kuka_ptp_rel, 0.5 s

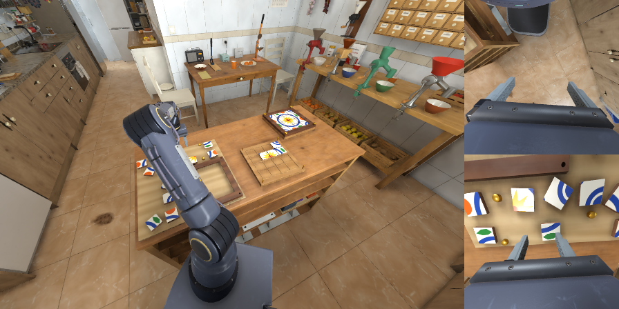R joints 21 41 -52 66 23 68 -11, 389 -627 76, -1 0 -100, 81 59 -1, 56. L joints -22 10 -1 83 -19 94 21, 406 183 323, 0 0 -100, 0 100 0, 110. Torso joints 513. Base. Head -79 47. Camera -12 -79 667, 13 -67 -73, -98 -20 0

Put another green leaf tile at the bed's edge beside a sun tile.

R: PTP_REL {A1 -0.53, A2 3.41, A3 -0.40, A4 -1.26, A5 2.55, A6 -1.01, A7 0.38}
L: PTP_REL {A1 -0.02, A2 -0.03, A3 0.01, A4 -0.05, A5 0.00, A6 0.08, A7 0.01}
